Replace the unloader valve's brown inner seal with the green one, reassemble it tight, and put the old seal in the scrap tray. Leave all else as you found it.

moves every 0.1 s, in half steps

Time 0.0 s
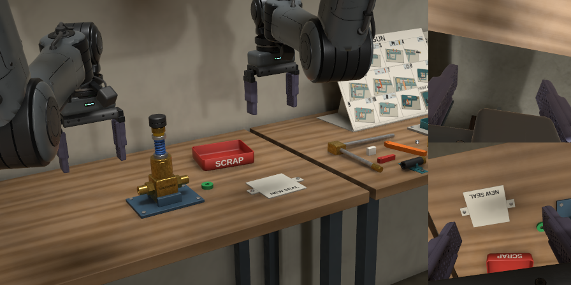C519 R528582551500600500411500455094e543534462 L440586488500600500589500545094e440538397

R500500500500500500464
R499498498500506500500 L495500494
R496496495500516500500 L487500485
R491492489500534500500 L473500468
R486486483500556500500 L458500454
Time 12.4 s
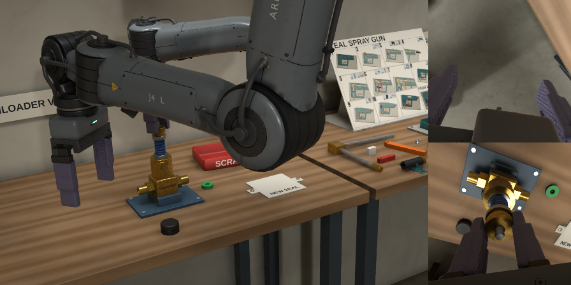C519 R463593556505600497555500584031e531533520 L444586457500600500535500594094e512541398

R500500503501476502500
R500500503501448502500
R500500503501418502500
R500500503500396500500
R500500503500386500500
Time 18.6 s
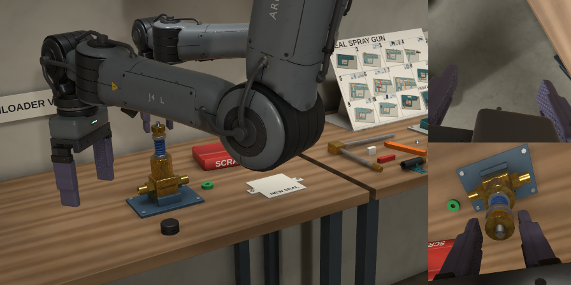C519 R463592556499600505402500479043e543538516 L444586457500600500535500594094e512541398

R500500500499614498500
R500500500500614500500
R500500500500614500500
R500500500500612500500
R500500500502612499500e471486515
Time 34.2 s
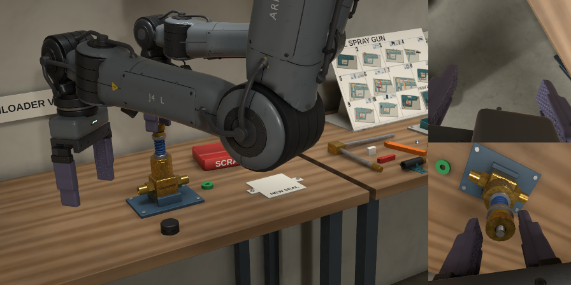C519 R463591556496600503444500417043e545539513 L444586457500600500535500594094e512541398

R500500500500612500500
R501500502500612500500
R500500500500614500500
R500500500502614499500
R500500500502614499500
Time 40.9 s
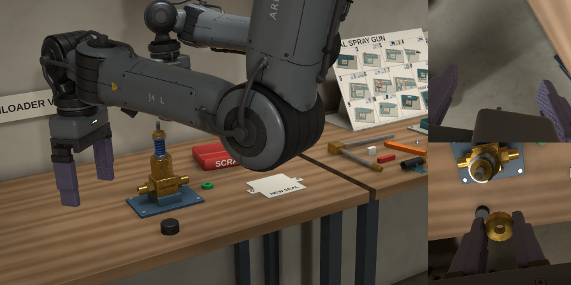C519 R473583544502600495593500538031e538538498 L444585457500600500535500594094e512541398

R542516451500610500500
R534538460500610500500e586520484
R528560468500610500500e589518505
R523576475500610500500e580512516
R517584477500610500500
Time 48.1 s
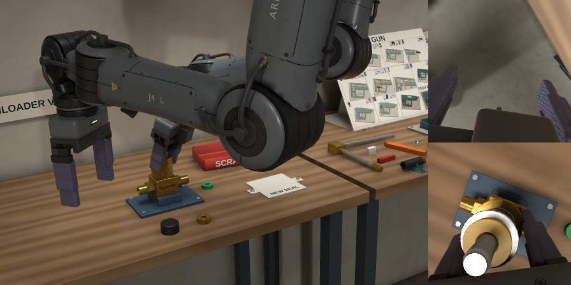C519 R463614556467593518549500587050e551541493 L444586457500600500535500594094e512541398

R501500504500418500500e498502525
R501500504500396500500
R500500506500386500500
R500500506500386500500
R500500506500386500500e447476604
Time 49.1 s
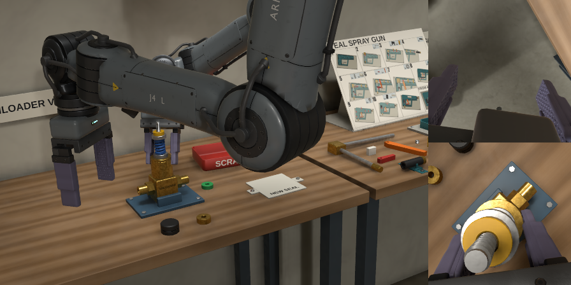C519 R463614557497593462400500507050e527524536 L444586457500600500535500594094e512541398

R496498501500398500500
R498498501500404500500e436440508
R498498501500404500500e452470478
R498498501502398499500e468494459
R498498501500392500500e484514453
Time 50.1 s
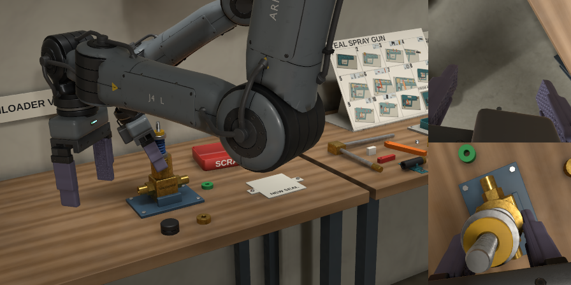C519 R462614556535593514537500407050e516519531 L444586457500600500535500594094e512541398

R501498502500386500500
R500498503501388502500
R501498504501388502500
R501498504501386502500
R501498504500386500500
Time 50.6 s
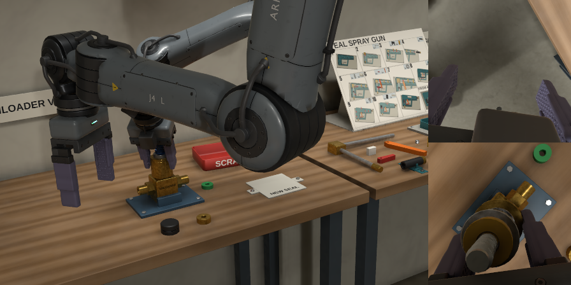C519 R462614555504593537599500490050e534523544 L444586457500600500535500594094e512541398

R501498504500386500500
R501498504500388500500
R502498506500388500500e546442574
R502498506500396500500
R502498506500418500500
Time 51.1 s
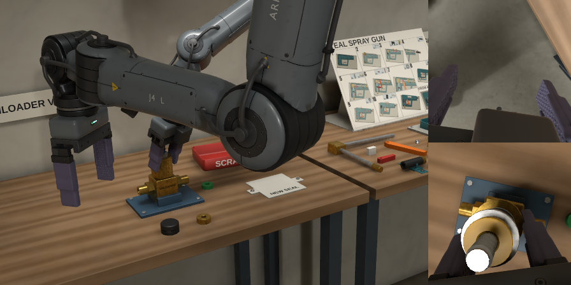C519 R463614556469593522558500581050e546509566 L444586457500600500535500594094e512541398

R501498504499444498511
R501498504500472500500
R500498503500492500500
hold
R497498503
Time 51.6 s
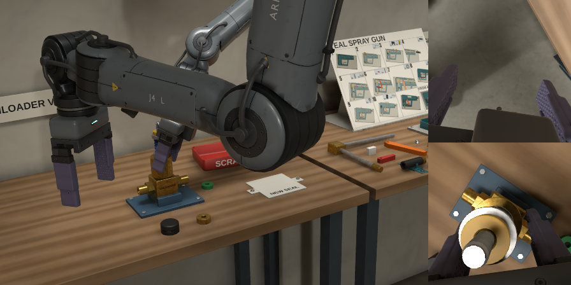C519 R464614556465593513534500594061e548506569 L444586457500600500535500594094e512541398

hold
R498500501500500500500
hold
hold
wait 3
Re488488505
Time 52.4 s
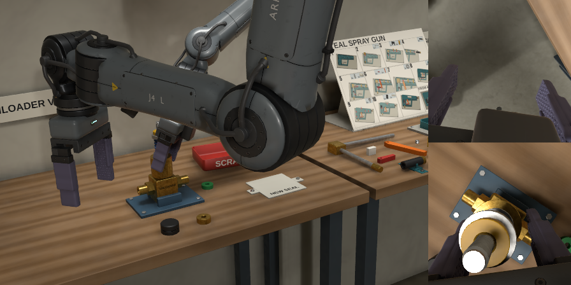C519 R463614556465593513534500594061e547506569 L444586457500600500535500594094e512541398

Re482482507
R498498501500510500500
R500500500500532500500
R499502496500558500500
R497502497500586500500
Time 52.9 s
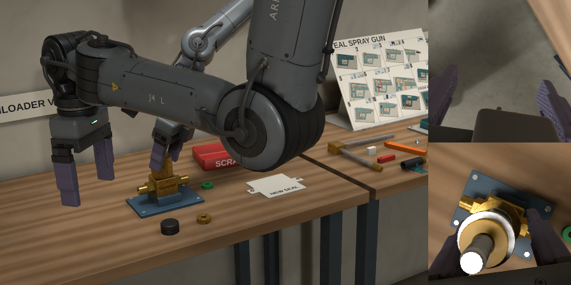C519 R463614556469593521556500583061e544506567 L444586457500600500535500594094e512541398

R496500498500606500500
R496498498500614500500
R496498498500614500500
R497500500502614499500
R498502501502614499500
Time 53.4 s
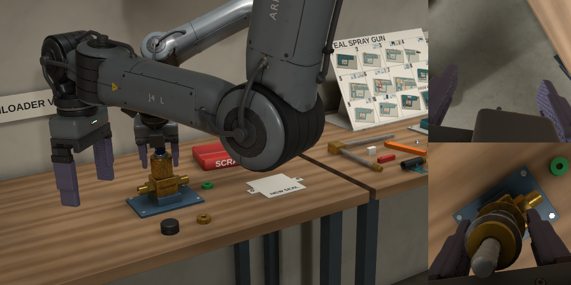C519 R462613556502593537600501494061e532520548 L444586457500600500535500594094e512541398

R498500501502616499500
R498500501500614500500
R499500498500614500500
R501500502499614498500e437460473
R501500502499612498500
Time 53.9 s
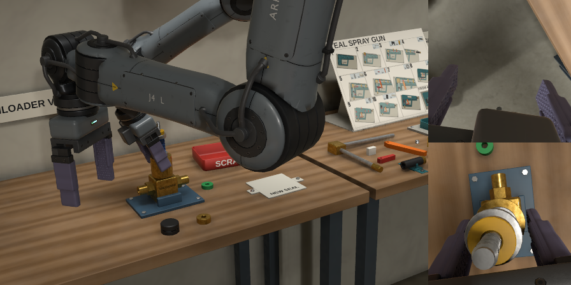C519 R461613556534593515540500408061e512515533 L444585457500600500535500594094e512541398

R503502503502612499500e470468502
R500502503502612499500
R503502503500612500500
R501500504501610502500e519494537
R502500509503604500500
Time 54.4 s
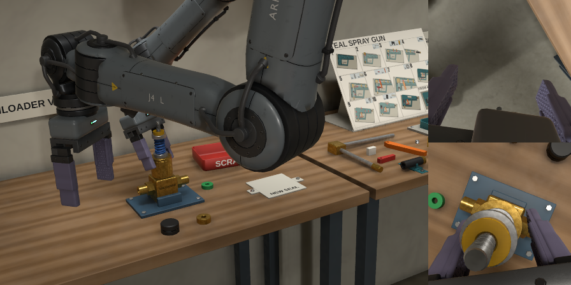C519 R462614557530593477439500421061e509508538 L444585457500600500535500594094e512541398

R502500506500596500500e519484547
R501500502500588500500
R501498502500572500500
R503500500500550500500
R503500500500534500500
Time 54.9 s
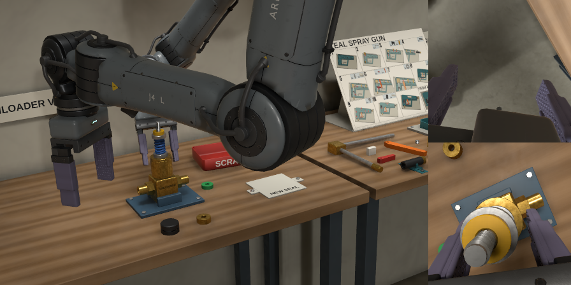C519 R462614557507593464402500482061e512504547 L444586457500600500535500594094e512541398

R502500499500530500500
R500500500500528500500e507504505
R501500502498528501500
R500500503501530502500
R498498510501530502500e520518504
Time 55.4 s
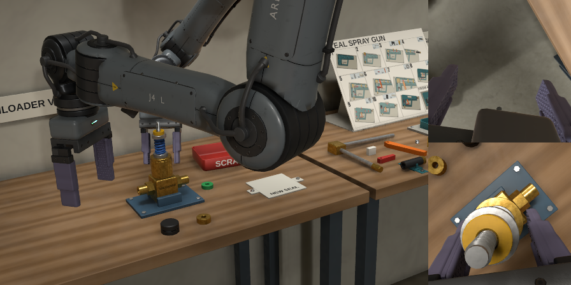C519 R462614558496593464400500509061e513504548 L444586457500600500535500594094e512541398

R500498500500532500500e566548522
R509504489497536497500
R507502486496538498500e584552515
R499498498498540501500e577546507
R501500504501540502500
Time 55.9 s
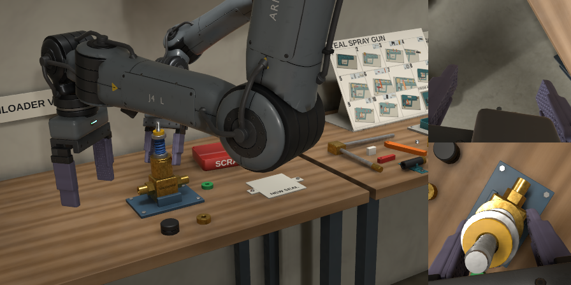C519 R463614557485593466409501542061e533517552 L444586457500600500535500594094e512541398

R500500503501540502500
R499500498500542500500e555536484
R497500497498544501500e550550457
R499500496500544503500e546560431
R503502497500546500500e541558419
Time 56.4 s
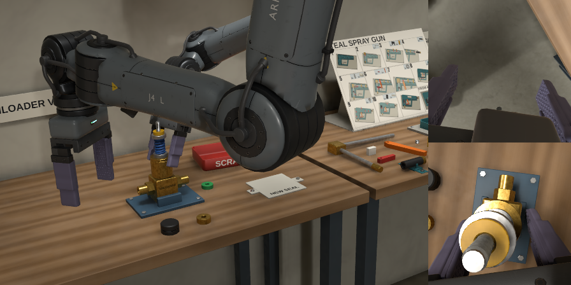C519 R463613557472593474433500574061e547529544 L444585457500600500535500594094e512541398

R503502500500550500500
R497500500500570500500
R499500498502594499500
R505504493502600499500
R503500495501596502500
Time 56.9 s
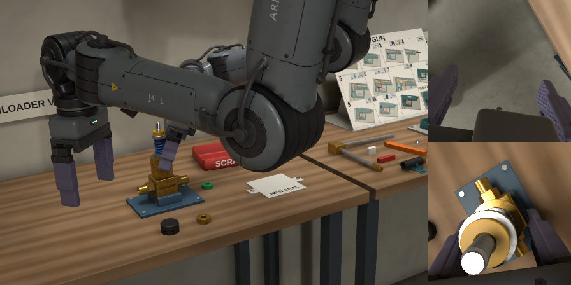C519 R464614556463593499498501600061e557542513 L444586457500600500535500594094e512541398

R496498498501588502500e505506417
R493498495503574500500e485500436
R493498495503552500460e478496456
R496498498503528500460e482496476
R496498501502510499460
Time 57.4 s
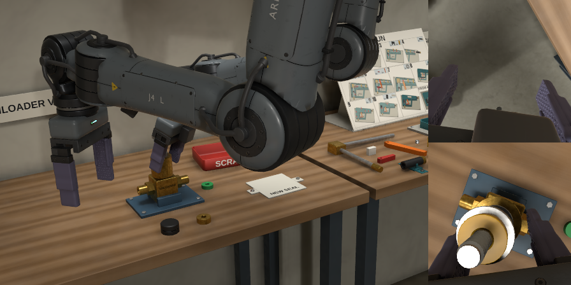C519 R464614556468593520554501584061e555542497 L444585457500600500535500594094e512541398

hold
R497500500502498499460
R498500501501498502490
R498500501501500502490
R498500501502500499490
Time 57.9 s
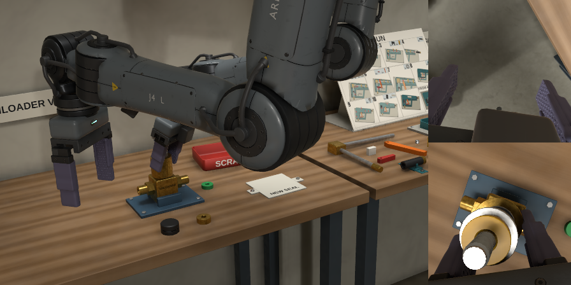C519 R463614556468593520555500584049e555542497 L444586457500600500535500594094e512541398

hold
hold
hold
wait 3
R500498503501476502500e488498484
R498498504501448502500e478496477
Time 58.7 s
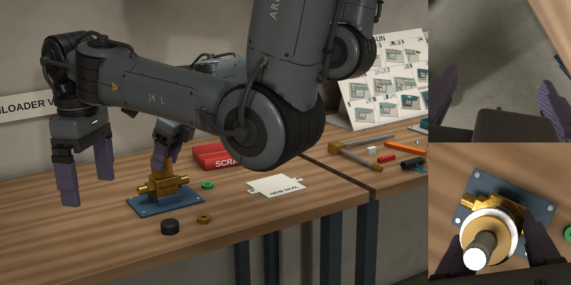C519 R464614556466593516544500590049e553542495 L444586457500600500535500594094e512541398

R498500504500420500500
R498500504500398500500
R497500505500388500500
R497500505500386500500
R495500504501386502500
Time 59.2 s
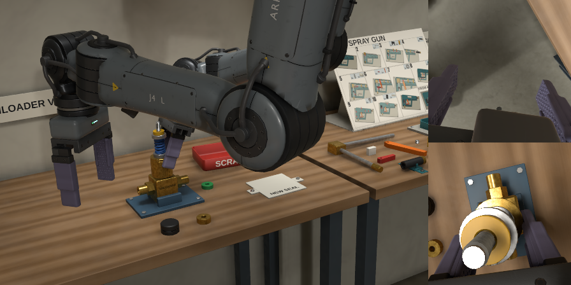C519 R463614557468593480449501586049e542539505 L444586457500600500535500594094e512541398

R495500504503386500500
R494498502503384500500e449452621
R493498501501384502500
R493498498500386500500
R494498500500388500500
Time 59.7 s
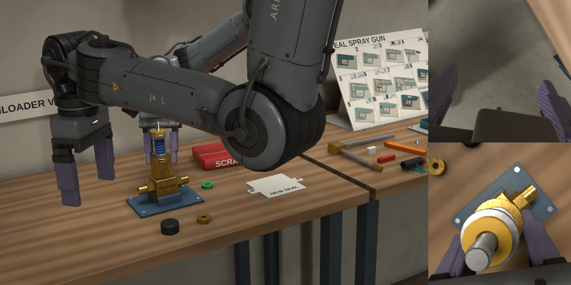C519 R462614557502593463400500496049e527525535 L444586457500600500535500594094e512541398

R496498498500396500500
R497498500500404500500e432436513
R499498498499404498500e449466481
R499498498499400498500e469496461
R499498498500396500500e486514456
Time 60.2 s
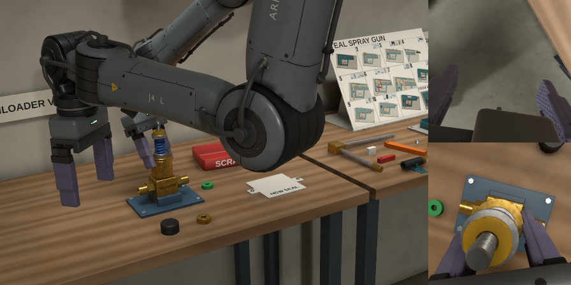C519 R462614557531593480445500416049e511512537 L444586457500600500535500594094e512541398

R500498497500392500500e498520464
R500498497500388500500
R502498499500386500500
R502498499502386499500
R503498500502386499500
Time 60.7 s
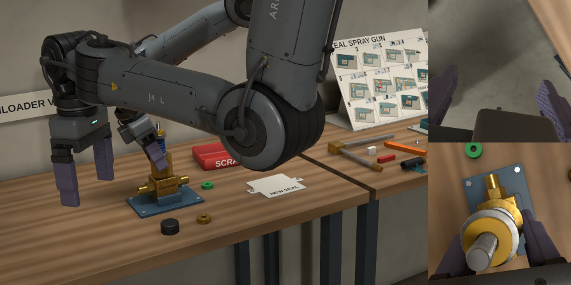C519 R462614556533593517547500412049e517519532 L444586457500600500535500594094e512541398

R501498502502386499500
R503496503502386499500
R501496504502386499500
R501496504503386500500
R501496504501386502500
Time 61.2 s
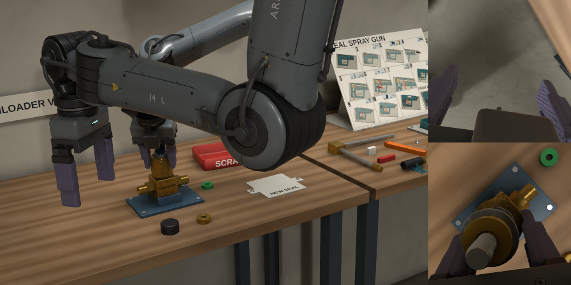C519 R462614555500593537600500501049e534523545 L444586457500600500535500594094e512541398

R501498504500388500500e557456591
R502498506500388500500
R502498506500386500500
R502498506500396500500
R501498504500418500500
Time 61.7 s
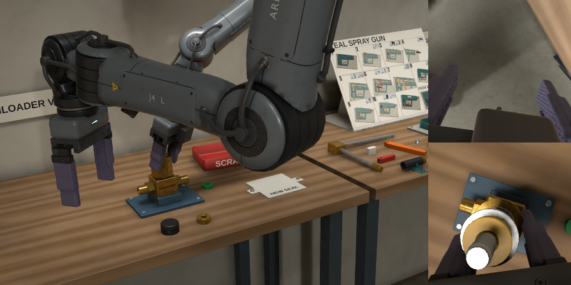C519 R463613555468593519552500586049e546509566 L444586457500600500535500594094e512541398

R501498504500444500512
R500498503500472500500
R500498503500492500500
hold
hold
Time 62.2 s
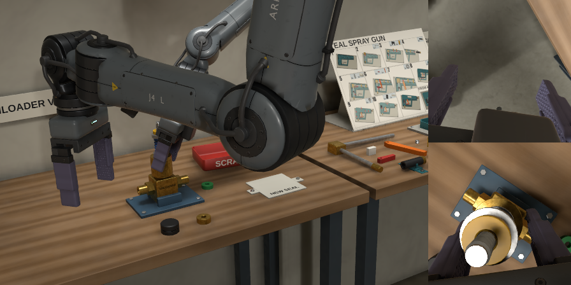C519 R464613556465593513534500594061e547505569 L444586457500600500535500594094e512541398

hold
R498500501500500500500
hold
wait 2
Re493494504
Re487486506
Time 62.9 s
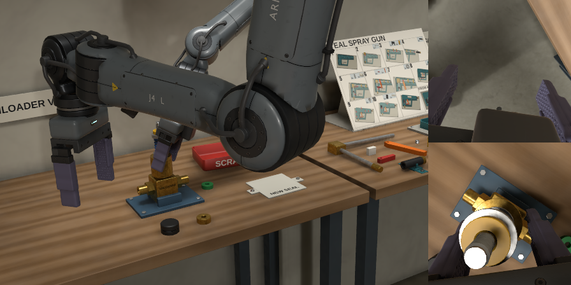C519 R463613556465593513535500594061e547505569 L444586457500600500535500594094e512541398

R498498501500502500500
R498500501500520500500
R500502497500544500500
R499500496500572500500
R496498498500598500500
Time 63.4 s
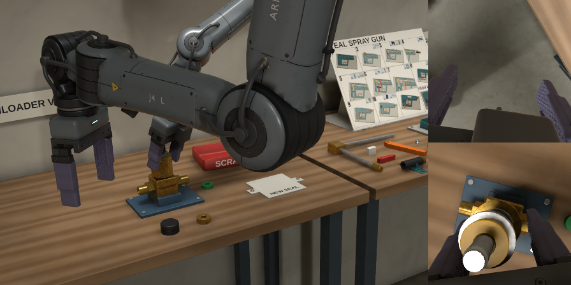C519 R463613556473593526570500572061e544507566 L444586457500600500535500594094e512541398

R495500497500612500500
R495500497502614499500
R497500500502614499500
R498500501502614499500
R498500501500616500500
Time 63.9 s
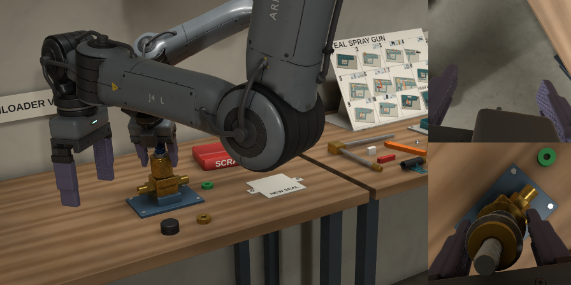C519 R462613556510593536596500472061e530520545 L444586457500600500535500594094e512541398

R497500500500616500500
R500500500500614500500
R500500500499612498500
R501502502499612498500
R498500501502612499500e461464494
